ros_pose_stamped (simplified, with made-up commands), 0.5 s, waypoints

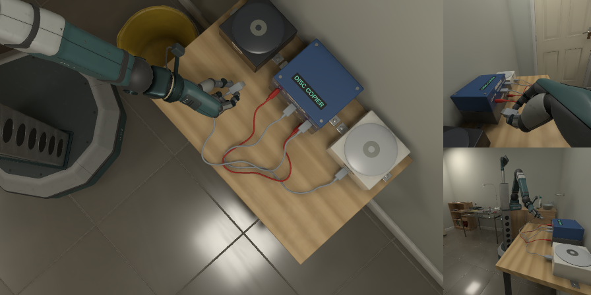R 69 -663 121, 51 -57 -64, -74 -67 0, 4, tips 16 34 124, 15 62 125, 7 45 63. Base. Camera -184 -677 1373, 10 1 -100, 17 -99 1
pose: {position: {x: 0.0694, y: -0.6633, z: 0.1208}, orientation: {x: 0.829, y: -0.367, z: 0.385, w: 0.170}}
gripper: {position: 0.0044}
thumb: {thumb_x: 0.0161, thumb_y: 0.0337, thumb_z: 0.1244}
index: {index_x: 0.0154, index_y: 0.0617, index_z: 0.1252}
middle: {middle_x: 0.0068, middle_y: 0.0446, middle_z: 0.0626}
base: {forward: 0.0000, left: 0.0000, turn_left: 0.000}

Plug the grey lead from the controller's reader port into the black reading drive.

pose: {position: {x: 0.1237, y: -0.6134, z: 0.0554}, orientation: {x: 0.855, y: -0.324, z: 0.377, w: 0.149}}
gripper: {position: 0.0000}
thumb: {thumb_x: 0.0169, thumb_y: 0.0438, thumb_z: 0.1219}
index: {index_x: 0.0174, index_y: 0.0516, index_z: 0.1222}
middle: {middle_x: 0.0068, middle_y: 0.0447, middle_z: 0.0630}
base: {forward: 0.0003, left: 0.0000, turn_left: 0.001}
